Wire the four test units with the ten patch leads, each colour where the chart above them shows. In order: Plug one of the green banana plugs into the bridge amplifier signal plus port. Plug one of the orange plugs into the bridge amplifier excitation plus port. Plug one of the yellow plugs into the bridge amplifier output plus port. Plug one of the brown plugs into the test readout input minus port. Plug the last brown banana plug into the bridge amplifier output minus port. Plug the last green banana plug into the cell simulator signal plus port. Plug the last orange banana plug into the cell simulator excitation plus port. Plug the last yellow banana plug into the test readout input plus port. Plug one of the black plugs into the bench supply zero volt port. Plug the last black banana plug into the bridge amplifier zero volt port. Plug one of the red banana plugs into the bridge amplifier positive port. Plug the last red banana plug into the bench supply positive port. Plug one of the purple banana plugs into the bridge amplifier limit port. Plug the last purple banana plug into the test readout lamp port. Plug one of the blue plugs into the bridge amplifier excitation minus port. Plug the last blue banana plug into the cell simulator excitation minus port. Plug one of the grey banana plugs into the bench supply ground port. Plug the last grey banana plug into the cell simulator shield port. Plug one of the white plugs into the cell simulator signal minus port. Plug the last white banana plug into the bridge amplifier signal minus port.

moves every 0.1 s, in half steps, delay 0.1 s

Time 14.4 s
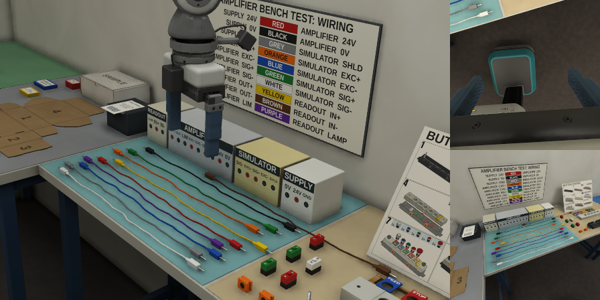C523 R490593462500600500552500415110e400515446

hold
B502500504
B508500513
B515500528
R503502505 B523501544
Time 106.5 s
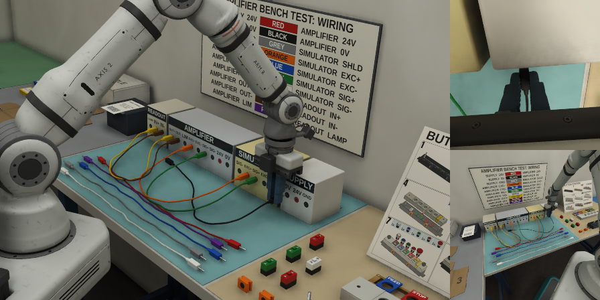C523 R535667554499600500566500425011e477544523

hold
R503500503
R507500506
R511500510
R512500512
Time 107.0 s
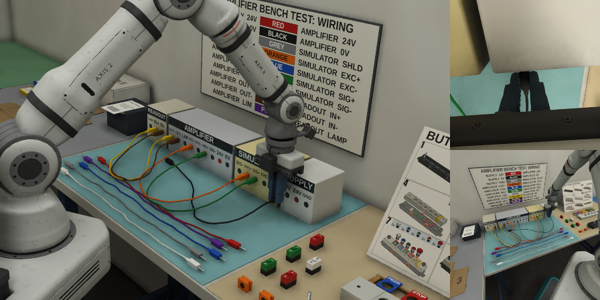C523 R536668555499600500566500425011e477545524

R515500513
R517498514
R522498519
R524498520
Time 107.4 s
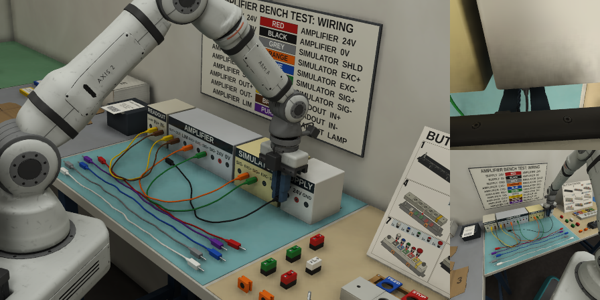C523 R539668558498600499566500425011e479547525

R524500520
hold
R510500507
R502500499
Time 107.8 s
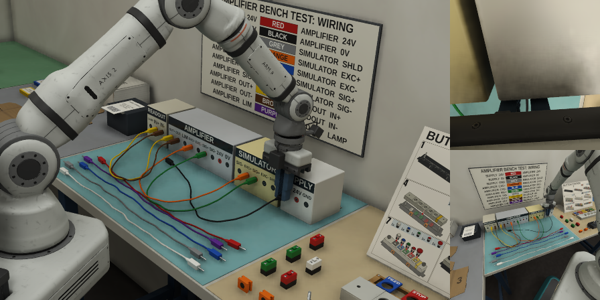C523 R540668559497600498566501425011e480548526

R499498498
hold
R499498498
hold
R499498498499500498510
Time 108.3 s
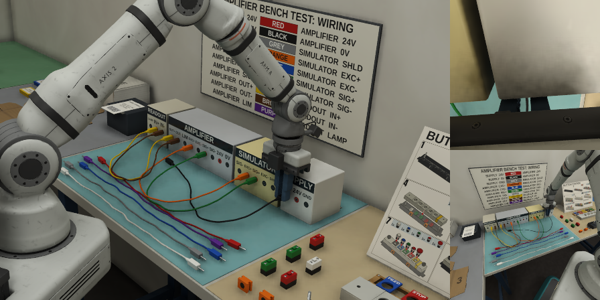C523 R540668559499600500566500425011e479547525

R499498498500500500509
hold
hold
hold
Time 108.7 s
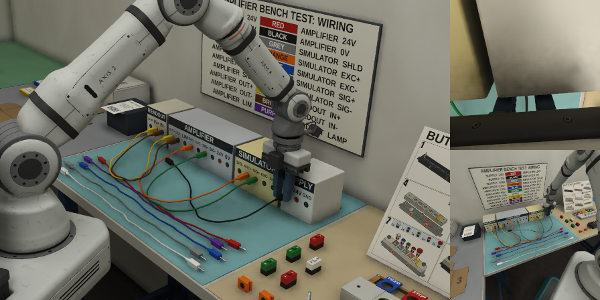C523 R540668558499600500566500425020e479547525

hold
R496486495
R489470494499498498500
R470462507499490498500
R454464523499480498500
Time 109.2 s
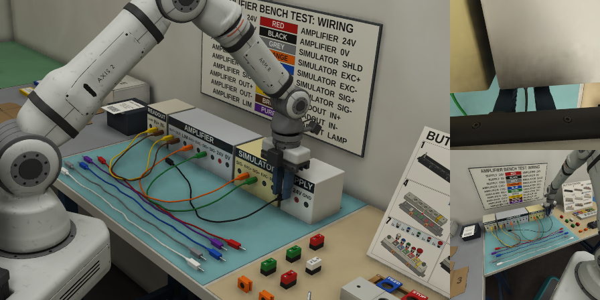C523 R538663558500600499567500426020e475543524

R444478541499470498500
R440492552499466498500
R439498554498464496500
R438500557498464496500
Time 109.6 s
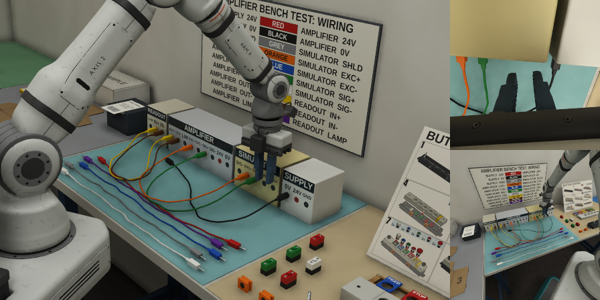C523 R526659567502600499582498443020e467538528

R438498557499464498500
R440500556499464498500
R439500554499464498500
R438500557500464496500
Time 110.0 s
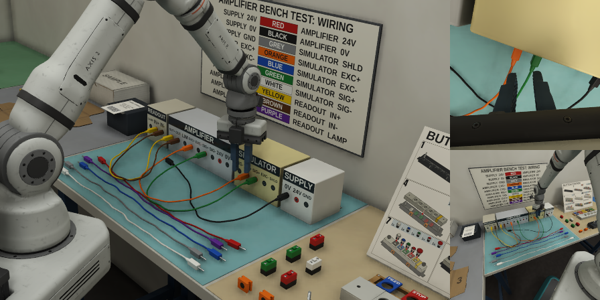C523 R514659579504600499593495464020e461537533

R440500556500464496500
R440500556501466497500
R440498556501466497500
R438498557501464497500
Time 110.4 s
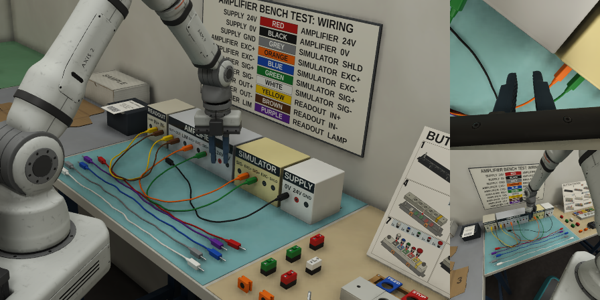C523 R500660593508600500599492493020e452537540

R438500557501464497500
R441500558501464497500
R441502558501464497500
R438504557502464499500
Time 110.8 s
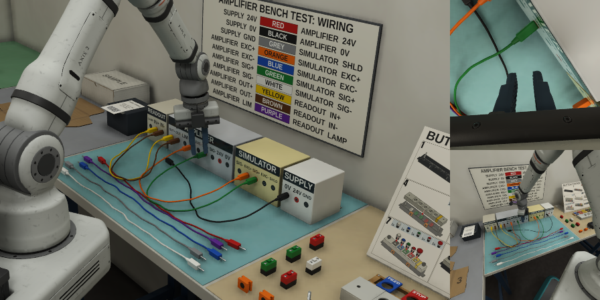C523 R487659606510599503597489521020e445537546

R438508557504464498500
R443514557503466497500
R446524555503468497500
R453530550502472499500
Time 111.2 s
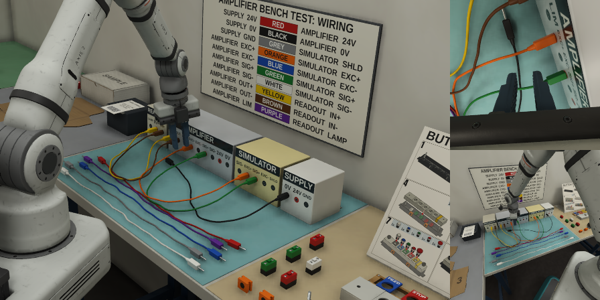C523 R474662618511599507588487545020e439541553

R468528535502484499500
R482522519
R493510508
R498502501501500502500
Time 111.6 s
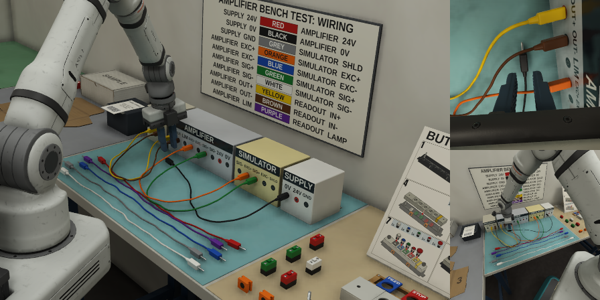C523 R467668625511599509583486554020e438544557

hold
hold
R501512502
R503526501
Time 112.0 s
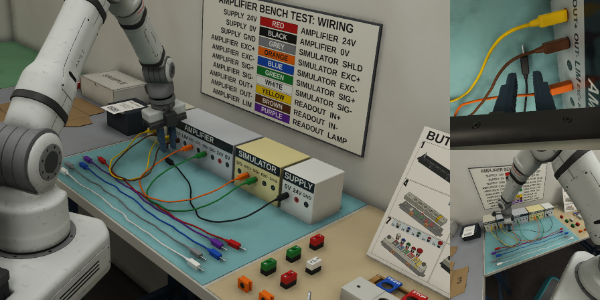C523 R467668625510599509583486554020e438545557

R503534503
R503536503
R503534503
R503526503
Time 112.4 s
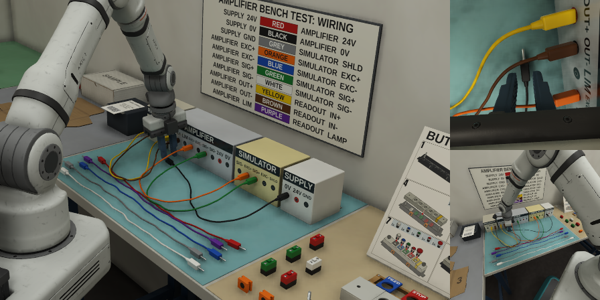C523 R468675626510599509583486554020e440549561

R503514501
hold
hold
R500498500500500500480
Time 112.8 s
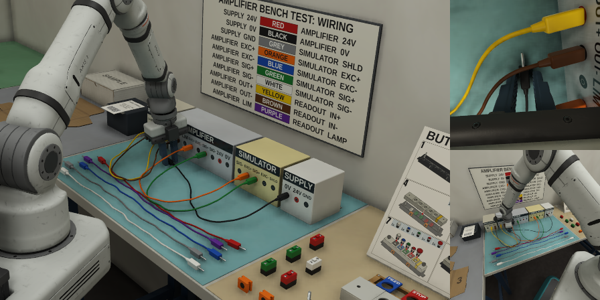C523 R469678626510599509583486554020e440551562

hold
hold
R499500498
hold
hold
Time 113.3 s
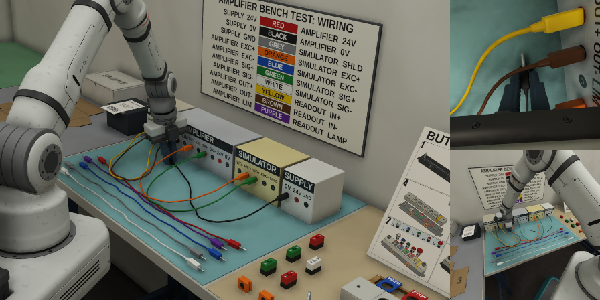C523 R468678626510599509583486554011e440550562

hold
hold
R506488493
R507472486500502500500
R500446485500508500500
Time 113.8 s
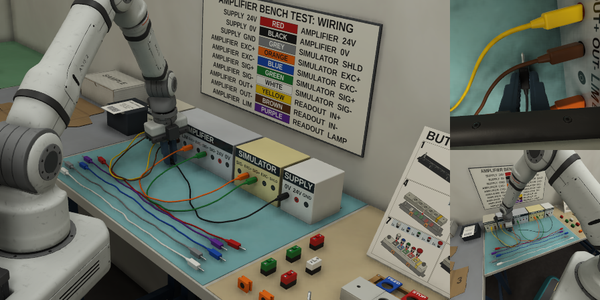C523 R469676625510599509583486554011e440550561

R485428483498514501500
R460432466498522501500
R436450448499530503500
R424470436497534503500
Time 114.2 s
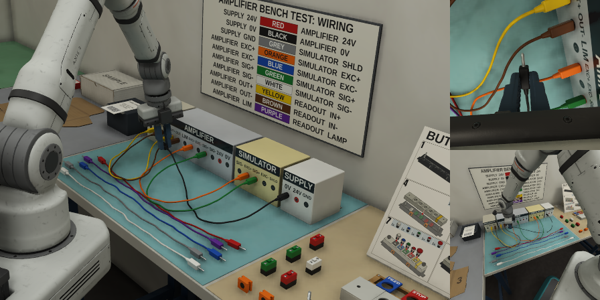C523 R461662618511599507591487539011e434537551

R424484429497534503500
R426492424498534505500
R431494417500532504500
R443494409499532503500
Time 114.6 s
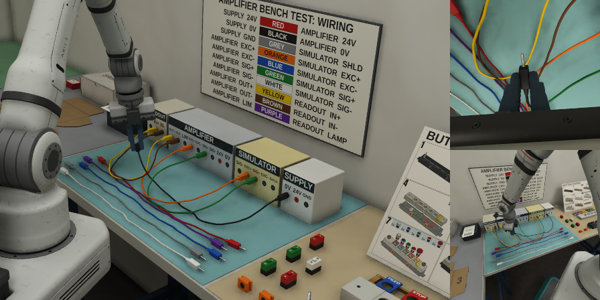C523 R445659601510599504598490515011e426529541

R457496405497534503500
R477498401498534505500
R499500402500534504500
R539502427500534504500
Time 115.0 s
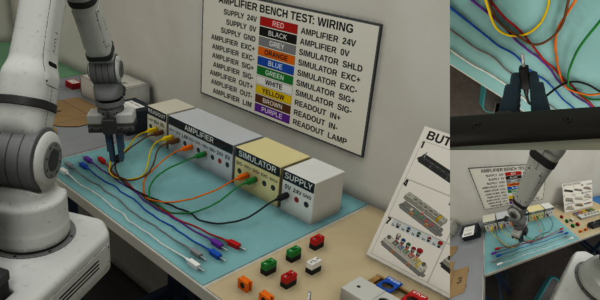C523 R439659580507600502599493490011e423522529

R577504461499532503500
R598506497499532503500
R601506520501534502500
R600506531501534502500
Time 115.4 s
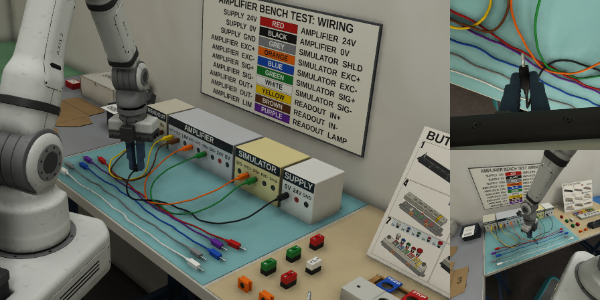C523 R455660576505600500595495468011e429523528

R600506536501534502500
R599506538501532502500
R596506537503532501500
R594508536503532501500
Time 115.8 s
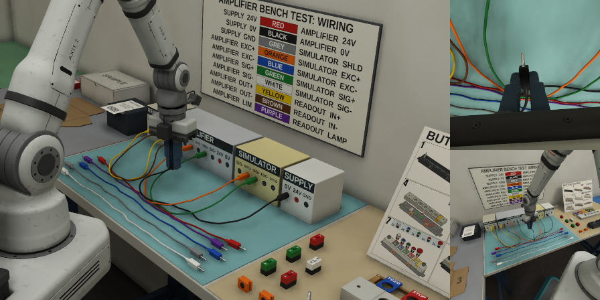C523 R477661583503600500584498445011e442529534

R587512537503530501500
R575520538503528501500
R562524535502524499500
R544522528500514500500
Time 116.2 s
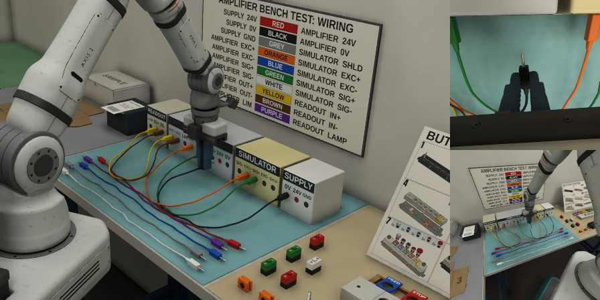C523 R495665591501600501569500428011e453537540

R524516520500506500500
R509508509
R501502502
hold
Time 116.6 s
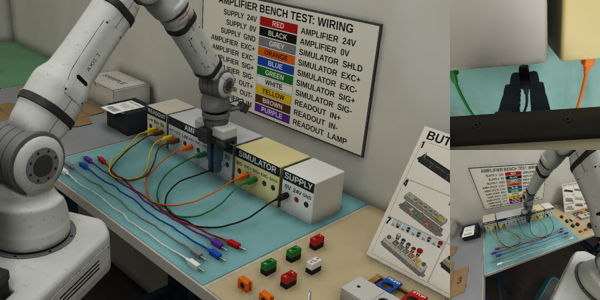C523 R500668595501600501566500425011e458542543

hold
R503500503
R507500506
R510500508
R514498511
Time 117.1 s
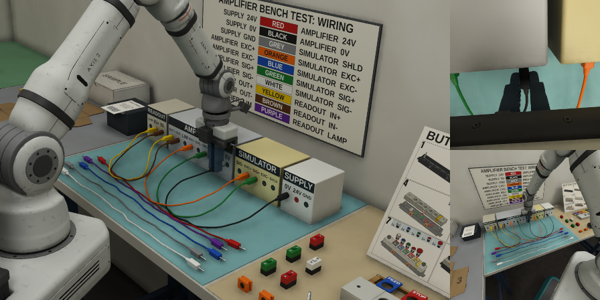C523 R501668596501600501566500425011e458543544

R515498513
R516500515
R522500519
R525500521
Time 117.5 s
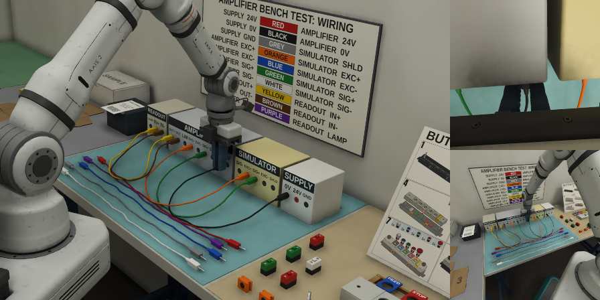C523 R503668598501600500566500425011e460545546

R523500520
hold
R508500507
R500500500
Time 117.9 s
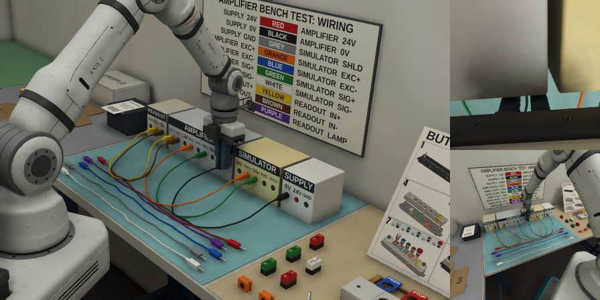C523 R504668599500600499566500425011e461546546

R498500496
hold
hold
R498498496500500500510
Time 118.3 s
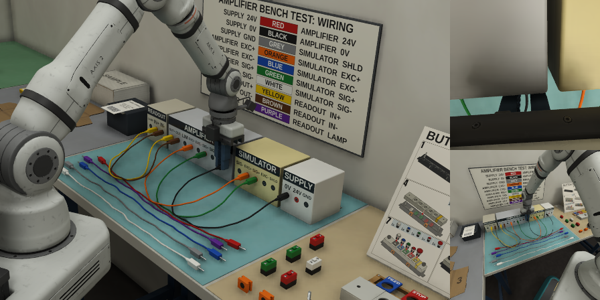C523 R504668599502600501566500425011e460545545

R498498496500502500509
hold
R499500498500500500500
hold
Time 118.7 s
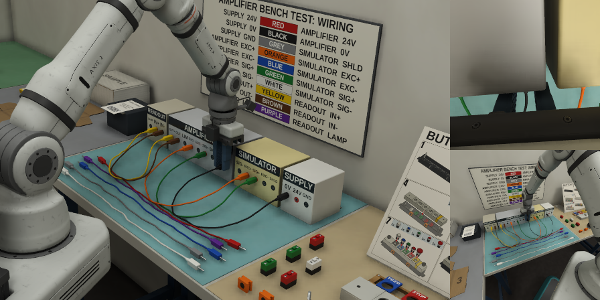C523 R504668598502600501566500425020e460545545

hold
hold
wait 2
R495484498
R487468495500498500500
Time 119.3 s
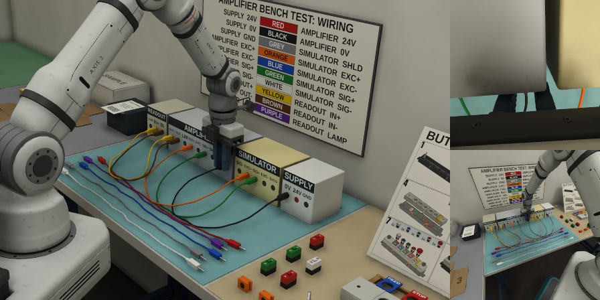C523 R504668598502600501566500425020e459544545

R466462498500488500500
R445466505500476500503
R432478514500468500500
R426490521498464501500
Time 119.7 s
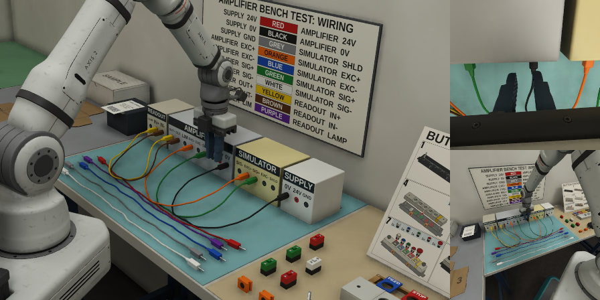C523 R495660599502600502574500433020e452538542

R426498525498462501500
R426500525501462502500
R426500525501462502500
R425498523500464500500
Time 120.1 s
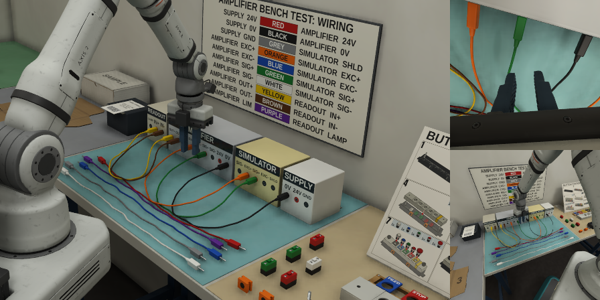C523 R479659605501600502590500457023e444536545

R426500525498464501500
R426500525498462501500
R426500525501462502500
R426498525501462502500
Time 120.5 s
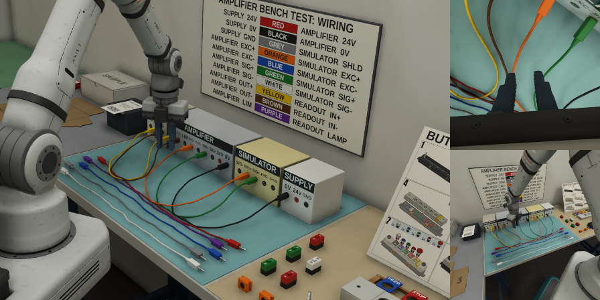C523 R463660610501600501599500484023e436536548

R425498523500462500500
R426500525500462500500
R426502525498464501500
R426504525498464501500
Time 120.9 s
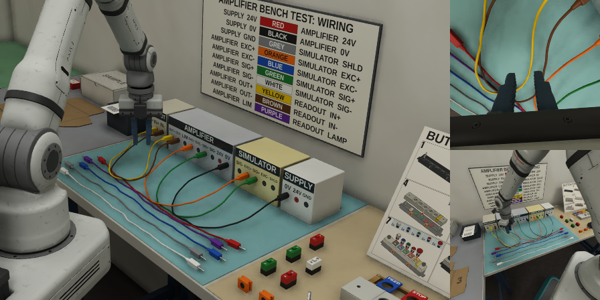C523 R446659616500600501599500513023e428536551

R426508525500462500500
R427514523500462500500
R430522521501464502500
R437528520501466502500
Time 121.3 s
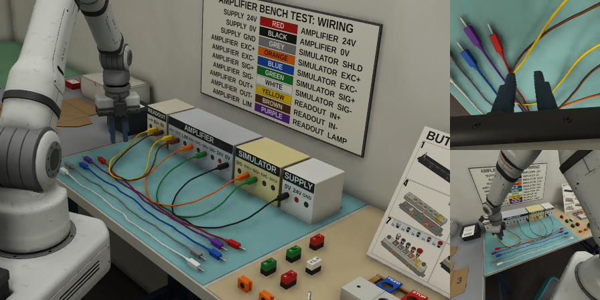C523 R430662622500600500592500540023e421539555

R454528515500474500500
R471522509500486500500
R486512504500494500500
hold
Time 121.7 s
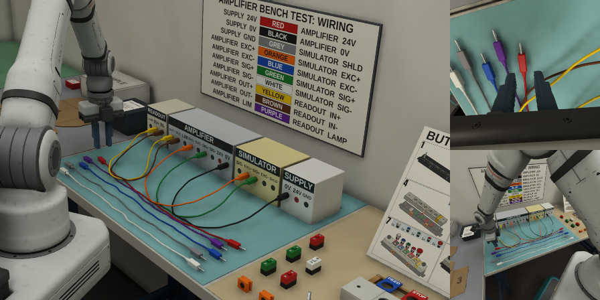C523 R421667625500600500584500555023e417542559

hold
hold
hold
R500512500
R500524500
